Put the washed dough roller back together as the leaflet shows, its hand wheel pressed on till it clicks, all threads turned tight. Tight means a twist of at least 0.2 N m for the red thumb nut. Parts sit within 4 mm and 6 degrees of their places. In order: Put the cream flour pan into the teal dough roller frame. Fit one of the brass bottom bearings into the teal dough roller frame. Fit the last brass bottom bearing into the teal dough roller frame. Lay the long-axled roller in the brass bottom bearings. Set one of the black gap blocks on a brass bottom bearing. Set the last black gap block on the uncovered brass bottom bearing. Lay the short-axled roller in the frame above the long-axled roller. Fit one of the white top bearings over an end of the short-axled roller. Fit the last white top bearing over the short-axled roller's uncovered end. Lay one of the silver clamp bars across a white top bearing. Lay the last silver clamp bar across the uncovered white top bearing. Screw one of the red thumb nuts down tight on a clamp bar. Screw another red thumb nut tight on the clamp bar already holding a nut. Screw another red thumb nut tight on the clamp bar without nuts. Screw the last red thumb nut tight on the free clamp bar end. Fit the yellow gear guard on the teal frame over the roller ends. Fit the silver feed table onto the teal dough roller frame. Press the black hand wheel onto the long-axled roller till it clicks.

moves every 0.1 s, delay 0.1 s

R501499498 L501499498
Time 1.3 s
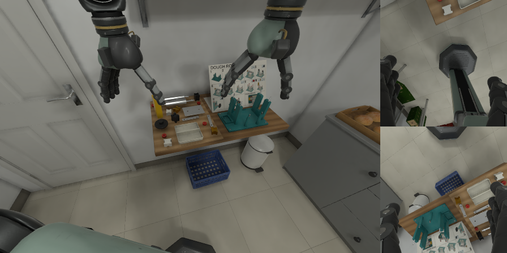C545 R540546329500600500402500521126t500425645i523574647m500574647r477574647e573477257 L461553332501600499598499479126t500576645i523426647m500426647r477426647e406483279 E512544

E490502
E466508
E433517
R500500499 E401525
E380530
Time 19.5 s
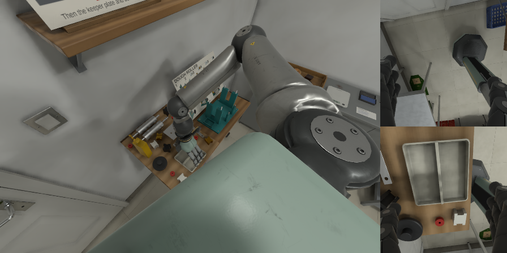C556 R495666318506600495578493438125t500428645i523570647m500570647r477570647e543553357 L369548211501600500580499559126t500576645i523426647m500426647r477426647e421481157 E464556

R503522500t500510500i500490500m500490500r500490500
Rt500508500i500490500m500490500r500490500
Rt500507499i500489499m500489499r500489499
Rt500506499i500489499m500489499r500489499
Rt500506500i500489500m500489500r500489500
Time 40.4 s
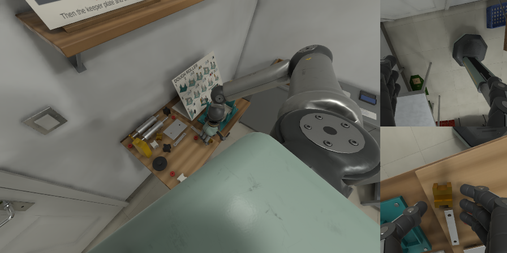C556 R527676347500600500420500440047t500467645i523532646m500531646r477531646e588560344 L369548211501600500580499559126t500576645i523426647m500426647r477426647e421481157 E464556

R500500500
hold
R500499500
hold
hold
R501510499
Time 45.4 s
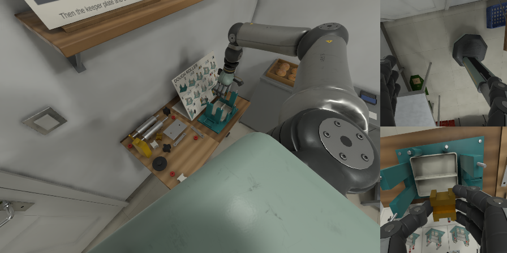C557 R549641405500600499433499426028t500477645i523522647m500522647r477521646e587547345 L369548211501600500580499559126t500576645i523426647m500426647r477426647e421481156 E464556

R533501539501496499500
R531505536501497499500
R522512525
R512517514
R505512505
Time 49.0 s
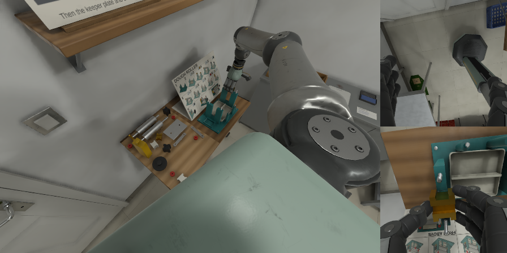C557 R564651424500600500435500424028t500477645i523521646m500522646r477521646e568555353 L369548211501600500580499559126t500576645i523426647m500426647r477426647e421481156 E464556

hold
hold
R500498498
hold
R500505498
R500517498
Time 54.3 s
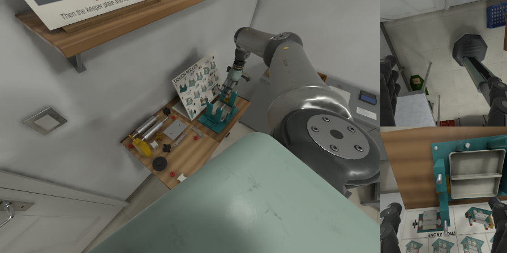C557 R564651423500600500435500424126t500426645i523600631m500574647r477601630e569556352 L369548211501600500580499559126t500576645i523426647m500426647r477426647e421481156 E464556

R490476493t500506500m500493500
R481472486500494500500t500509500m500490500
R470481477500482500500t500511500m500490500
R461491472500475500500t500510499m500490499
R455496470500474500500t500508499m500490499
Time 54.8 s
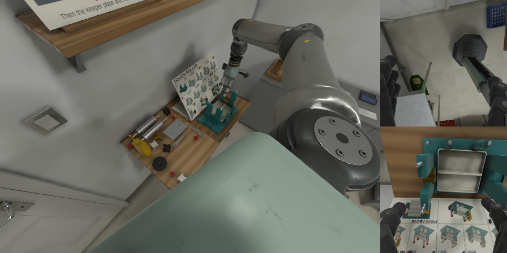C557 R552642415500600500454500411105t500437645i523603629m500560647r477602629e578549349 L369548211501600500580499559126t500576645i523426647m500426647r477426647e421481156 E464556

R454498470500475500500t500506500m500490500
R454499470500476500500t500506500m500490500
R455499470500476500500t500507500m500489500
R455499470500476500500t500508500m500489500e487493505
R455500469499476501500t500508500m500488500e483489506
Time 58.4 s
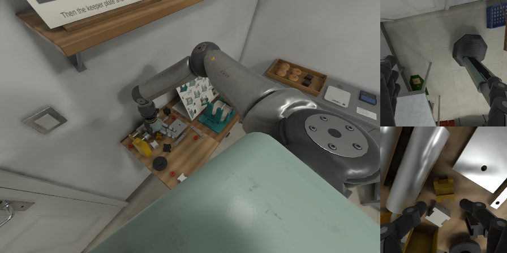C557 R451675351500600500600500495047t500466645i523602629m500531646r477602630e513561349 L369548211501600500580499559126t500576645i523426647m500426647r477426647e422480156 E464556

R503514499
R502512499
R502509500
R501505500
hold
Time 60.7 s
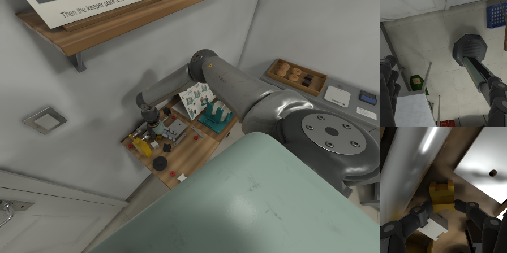C557 R451683350500600500600500498026t500477644i523593637m500521646r477592638e512565348 L369548211501600500580499559126t500576645i523426647m500426647r477426647e422480156 E464556

Ri500493504r500495503
hold
Ri500495503r500497502
Ri500494503r500497502
R505490501
R511475503r500499500
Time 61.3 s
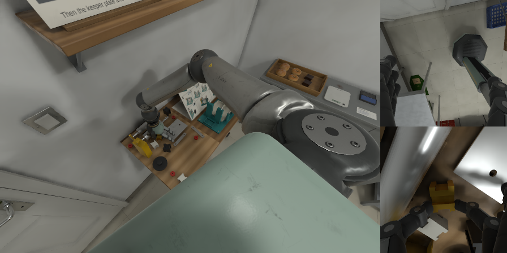C557 R452683350500600500600500498026t500477644i523583643m500521646r477586642e513564349 L369548211501600500580499559126t500576645i523426647m500426647r477426647e422480156 E464556

R517469506500506500500i500496502e519476509
R524473508500517500500r500500499e525483510
R530477511500526500500i500497501m500465483r500497501e533489510
R536479513500531500500r500495502
R540477516500533500500r500494503
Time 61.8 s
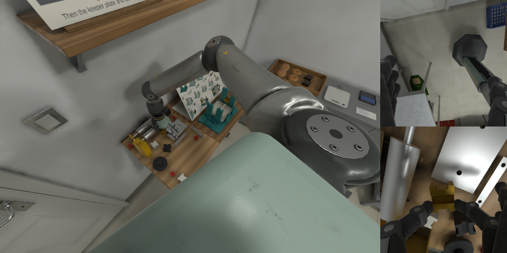C557 R463670355500600501595501470026t500477644i523578645m500521646r477583642e529557355 L369549211501600500580499559126t500576645i523426647m500426647r477426647e421481156 E464556

R543477516499533500500
R543476516499533500500
R544476517500533500500
R543476516500532500500
R544477516500532499500
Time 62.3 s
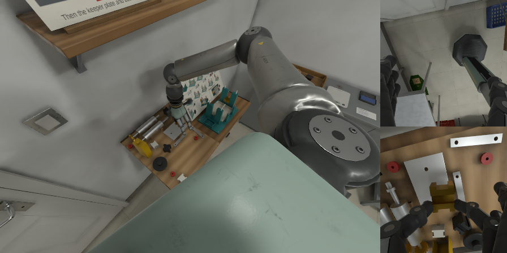C557 R484659363499600500564501423026t500477644i523578645m500521646r477578645e551553356 L369549211501600500580499559126t500576645i523426647m500426647r477426647e421481156 E464556

R542478516500532499500
R541478515500533500500e536491491 Le498500502
R540480516500534500500
R537484516499532500500
R538487519499530500500e524494491 Le500500502
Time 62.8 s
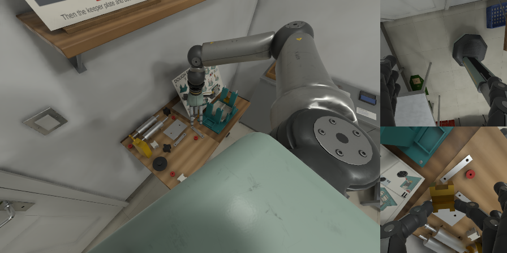C557 R507647373500600501505501400026t500477644i523578645m500521646r477578645e573549351 L369549211501600500581499559126t500576645i523426647m500426647r477426647e421481156 E464556

R540491523500528499500e520491491
R539494525500529499500
R536498525500532500500
R531504521500527500500
R524509515500515499500
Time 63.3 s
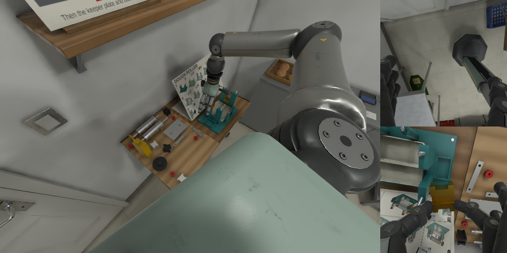C557 R529644387500600500444500417026t500477644i523578645m500521646r477578645e586548346 L369549211501600500580499559126t500576645i523426647m500426647r477426647e421481156 E464556

R514508509501506499500
R505503503
hold
hold
hold
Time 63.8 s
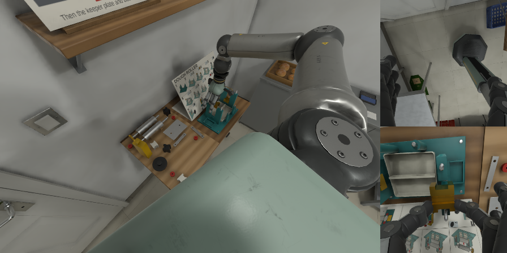C557 R534647391500600500437501422026t500477644i523578645m500521646r477578645e587549345 L369549211501600500580499559126t500576645i523426647m500426647r477426647e421481156 E464556

hold
hold
R499499498
hold
hold
hold
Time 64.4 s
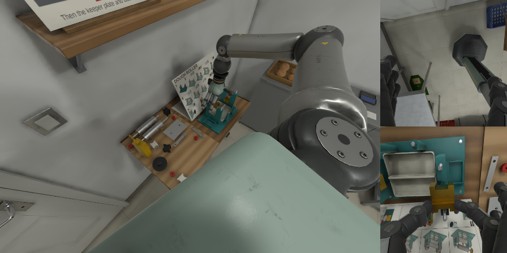C557 R534647391501600501437501422026t500477644i523578645m500521646r477578645e587549345 L369549211501600500580499559126t500576645i523426647m500426647r477426647e421481156 E464556

R500499499498500499500
R500501499496500497500
R500502499496501496500
R500502499496501496500
hold
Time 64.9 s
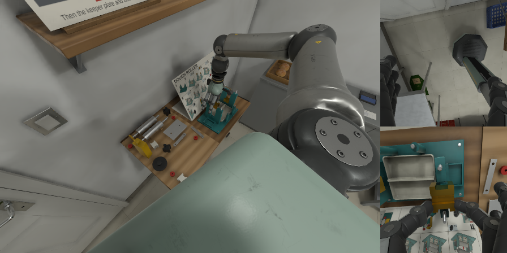C557 R534648391504600496437499423026t500477644i523578645m500521646r477578645e582549347 L369549211501600500580499559126t500576645i523426647m500426647r477426647e420481156 E464556

R501500499
R501502498
R501503498
R500502499
hold
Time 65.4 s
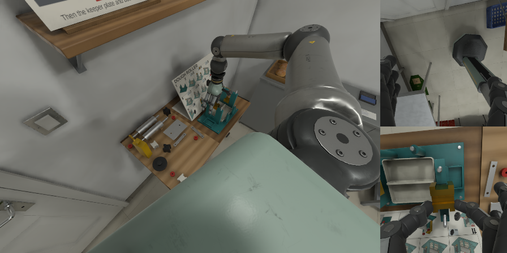C557 R534650391506600494436499423026t500477644i523578645m500521646r477578645e580550349 L369549211501600500580499559126t500576645i523426647m500426647r477426647e421481156 E464556

hold
hold
R500510498
R500523498
R501530499499499500500e488511506
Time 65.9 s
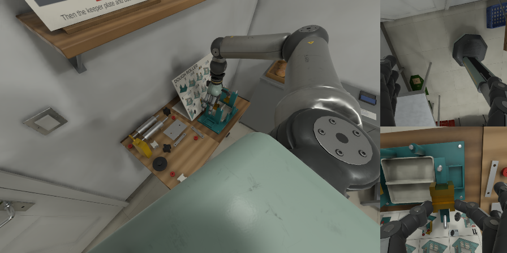C557 R534652391506600494436499423026t500477644i523578645m500521646r477578645e580551349 L369549211501600500580499559126t500576645i523426647m500426647r477426647e421481156 E464556

R501531499e488511505
R500529499e489511504
R500526499
R500519499
R501514498
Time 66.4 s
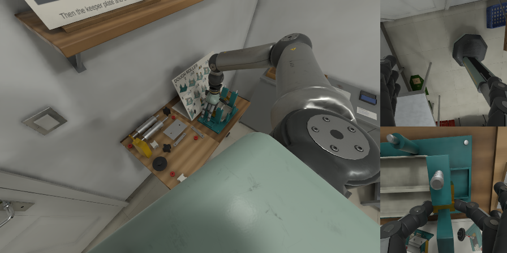C557 R534670391506600493437498422026t500477644i523578645m500521646r477578645e573557351 L369548211501600499580499559126t500576645i523426647m500426647r477426647e421481156 E464556

R501507498
R501507498
hold
hold
R501502499
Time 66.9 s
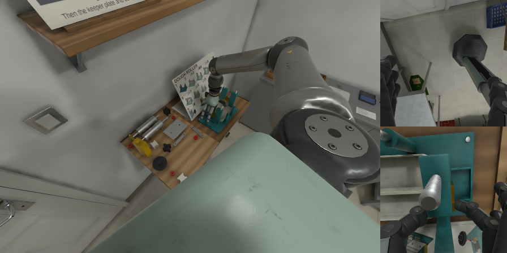C556 R534671392505600494437498422026t500477644i523578645m500521646r477578645e573558352 L369548211501600500580499559126t500576645i523426647m500426647r477426647e421481157 E464556

R501498498
R501498498
hold
hold
hold
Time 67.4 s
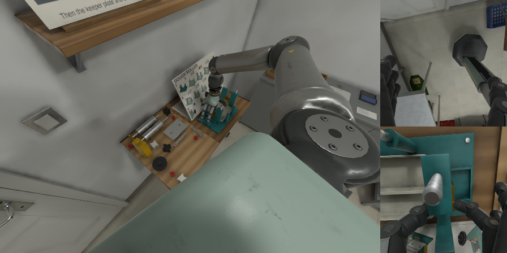C557 R534671391505600493437498422026t500477644i523578645m500521646r477578645e574557351 L369548211501600499580499559126t500576645i523426647m500426647r477426647e421481156 E464556

R501503499500501499500
R501507499501501499500
R501507499
hold
hold
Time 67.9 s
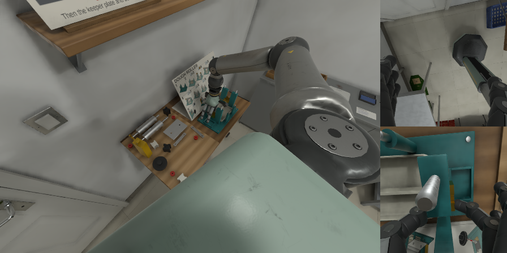C556 R534671392505600495436499423026t500477644i523578645m500521646r477578645e574558352 L369548211501600500580499559126t500576645i523426647m500426647r477426647e421481157 E464556

hold
R501502498
R501498498
R501498499
hold
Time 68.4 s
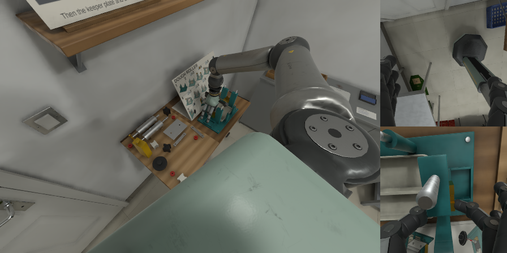C557 R534671391506600494436499423026t500477644i523578645m500521646r477578645e574557351 L369548211501600499581499559126t500576645i523426647m500426647r477426647e421481156 E464556

R501498498
hold
R500500499
R500504499500501500500
R501507499
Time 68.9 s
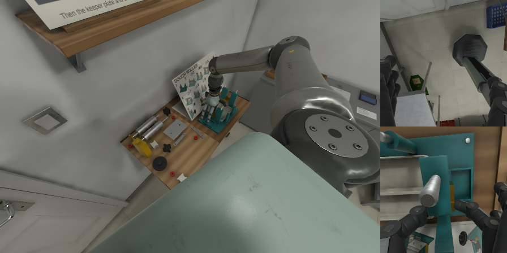C557 R534671391506600494436499423026t500477644i523578645m500521646r477578645e574557351 L369548211501600500580499559126t500576645i523426647m500426647r477426647e421481156 E464556

R501507499
R501506499499500499500
hold
hold
R501502499
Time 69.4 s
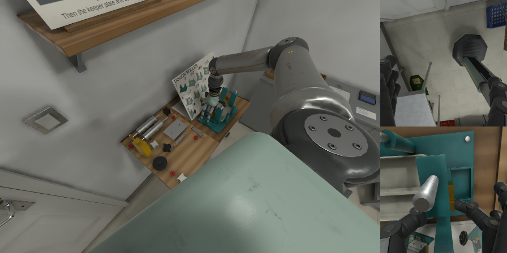C556 R534671392505600495436499423026t500477644i523578645m500521646r477578645e574558352 L369548211501600500580499559126t500576645i523426647m500426647r477426647e421481157 E464556

R502499499500500500500
R502498499502500502500
R501499498504500504500
R501499498504500505500
R501500498504500506500
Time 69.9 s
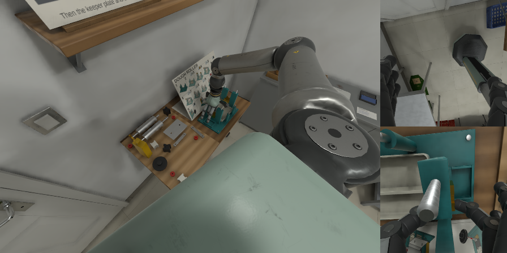C557 R535671391502600498436500423026t500477644i523578645m500521646r477578645e579557349 L369548211501600499580499559126t500576645i523426647m500426647r477426647e421481156 E464556

R500500498504500505500
R500501499503500504500
R500502499
R500503499
hold
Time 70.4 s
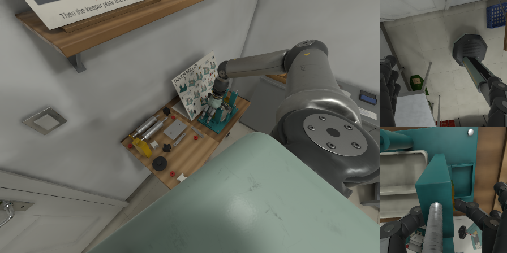C557 R534672391494600503436499423026t500477644i523578645m500521646r477578645e584558346 L369548211501600500580499559126t500576645i523426647m500426647r477426647e421481156 E464556

hold
hold
Rt500518493m500473488
Rt500506498m500490497
R500500499t500499500m500500501
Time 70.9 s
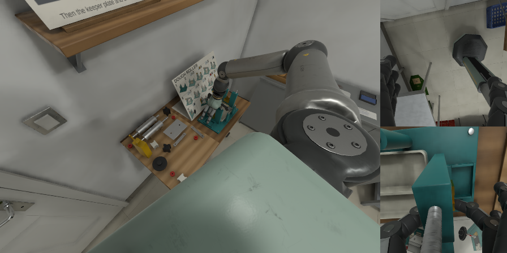C557 R534673391494600503436499423026t500477644i523578645m500521646r477578645e584558346 L369548211501600500580499559126t500576645i523426647m500426647r477426647e421481156 E464556

Rm500501500
Rt500499500
Rm500500499
Rt500497500m500502500
R501497499t500494500i500508496m500506500r500508496
R501488499t500494500i500514492m500506500r500514492
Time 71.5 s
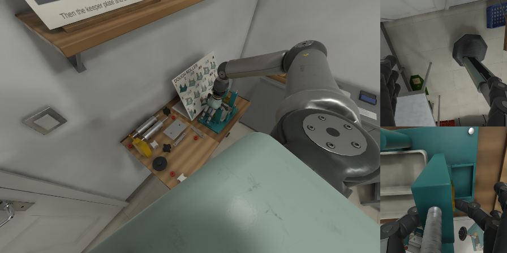C557 R534673391494600503436499423033t500474645i523578645m500524646r477578645e584558346 L369548211501600500580499559126t500576645i523426647m500426647r477426647e421481156 E464556

R500477499t500497500i500514492m500504500r500514492
R499469498i500513492r500513491
R500464498i500510493r500511492e509486495
R500462499i500509494r500510493e507485496
R500463499i500507495
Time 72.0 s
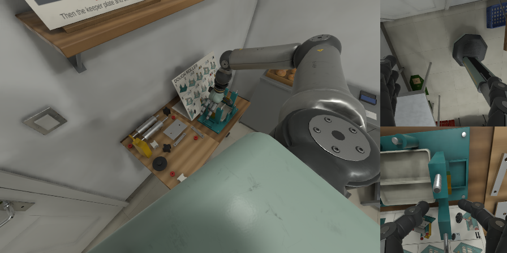C557 R534658391494600504436499423042t500470645i523597634m500529646r477597633e588554344 L369548211501600500580499559126t500576645i523426647m500426647r477426647e421481156 E464556

R500477499
Ri500502498
Rr500502498
Ri500502498
Ri500503497
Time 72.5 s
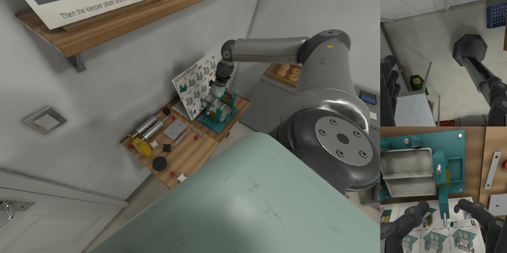C557 R534650391494600503436499423042t500470645i523600631m500529646r477601631e590550343 L369548211501600500580499559126t500576645i523426647m500426647r477426647e421481156 E464556

hold
Rt500498501i500502498m500502501r500501499
Rt500487504i500495504m500513503r500495504
Rt500474504i500488508m500527503r500487509
Rt500464501i500481512m500539500r500481512
Rt500467498i500485509m500530498r500485509
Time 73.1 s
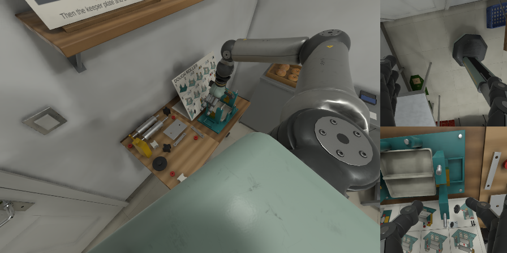C557 R534650391494600503436499423074t500455649i523590639m500547650r477590639e590550343 L369548211501600500580499559126t500576645i523426647m500426647r477426647e421481156 E464556

Ri500492504m500521497
Rt500486496
Rm500504499
Rr500504497
R495494495501502500500t500501499i500497498m500496499r500497498
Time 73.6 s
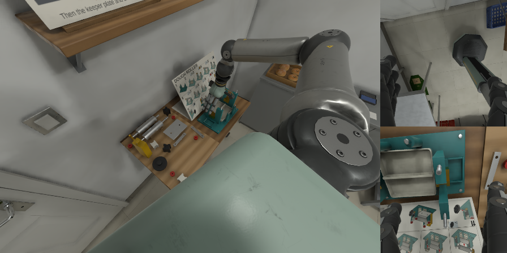C557 R534650391494600503436499423126t500427645i523574649m500574647r477574648e590550343 L369548211501600500580499559126t500576645i523426647m500426647r477426647e421481156 E464556

R487485488501505501500t500506499i500494498m500493499r500493498
R476483480500511502500t500509500i500490498m500491499r500490498
R466490474500519503500t500510500i500493498m500491500r500493498
R460498471500521503500t500510500i500493499m500490500r500493499
R456503473500519503500t500508500i500492500m500489500r500491500
